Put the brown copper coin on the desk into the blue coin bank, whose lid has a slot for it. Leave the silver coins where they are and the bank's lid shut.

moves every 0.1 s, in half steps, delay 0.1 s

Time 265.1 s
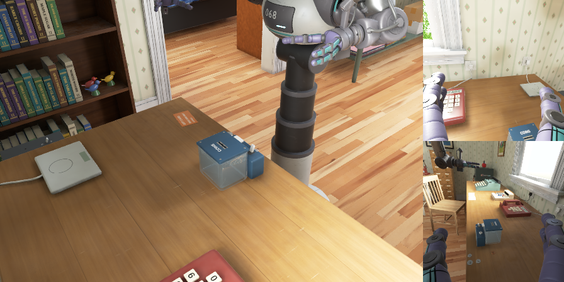C536 R472569506536506407408484463083t500450596i508549597m492549597e494526558 L539562400406507467467502594083t500550596i508451597m492451597e570513444

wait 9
L497502499
L482514495500500491500t500496500i500504500m500504500
L461526492500500482500t500493500i500507500m500507500
L440540500499502474500t500490497i500510497m500510497
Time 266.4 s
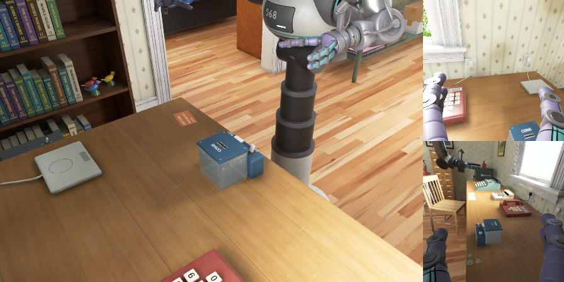C536 R472569506536506407408484463083t500450596i508549597m492549597e493526558 L535565399406513467468504595081t500547596i508454597m492454597e566514444

L428554513498502468500t500489493i500511493m500511493
L426560531500504467500t500490492i500511491m500511491
L431560547502504468500t500491491i500511490m500511490e457514541
L440560556502504468500t500491493i500510493m500510493e479504535
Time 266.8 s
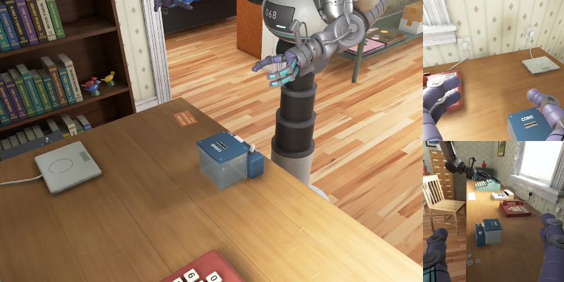C536 R472569506536506407408484463083t500450596i508549597m492549597e493526558 L519578405411535470472511595053t500534589i508469589m492469589e555519452

L448558563500504469500t500490495i500510496m500510496e490500525
L456558570502506468500t500492498i500506499m500506499e493498521
L465560575503508465500t500492499e493502517
L474562575503510465500t500496500i500500499m500500499e492504511
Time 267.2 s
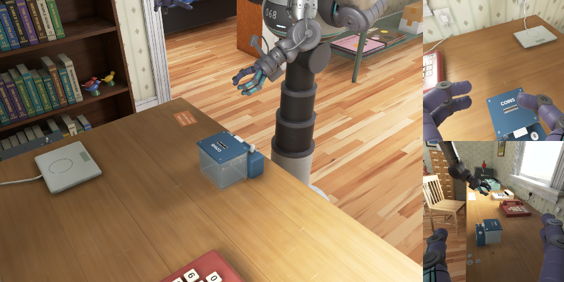C536 R472569506536506407408484463083t500450596i508549597m492549597e493526558 L509592420422557474480516597034t500523584i508478585m492478585e552519457

L479562570505510464500t500493498i500504498m500504498e490508503
L471560559508512465500t500502500i500502500m500502500e484516490
L458560547508514465500t500500501e473528486
L455560540508516465500t500497499i500505499m500505499e468536480
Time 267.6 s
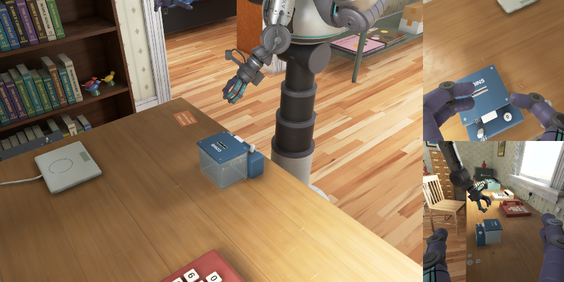C536 R472569506536506407408484463083t500450596i508549597m492549597e493526558 L503606434438576484493515599030t500521584i508480585m492480585e548523456

L456558537508518467500t500501500i500501500m500501500e469542468
L458558533509520469500t500501500e476550454
L461556530508524470500t500502501i500498501m500498501e479560443
L467554523508528470500
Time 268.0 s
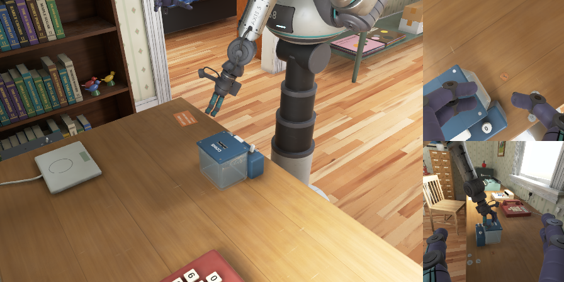C536 R472569506536506407408484463083t500450596i508549597m492549597e494526558 L493619442457590497511509599028t500521584i508481585m492481585e542534446

L473550518508532471500
L482538509505528478500
L491524504502522486500
L496512502501512493500
